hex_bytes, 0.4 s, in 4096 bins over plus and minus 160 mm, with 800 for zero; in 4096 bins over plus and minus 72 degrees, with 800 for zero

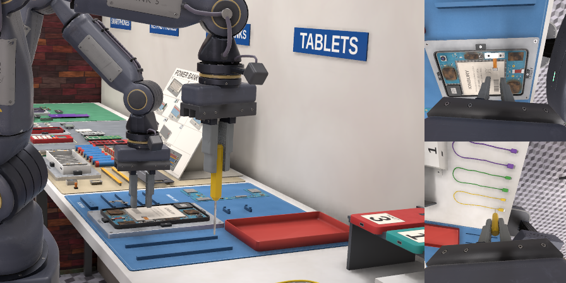R 16 226 1047, 0 100 0, -77 0 -63, 15. L -135 404 1457, 0 100 1, -95 0 -30, 21. Base. Camera 1301, 1 18 98, 100 -4 0

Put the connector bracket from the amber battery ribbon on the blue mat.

807802803800800800FFF9C57DB8527F9803763CFB800800800
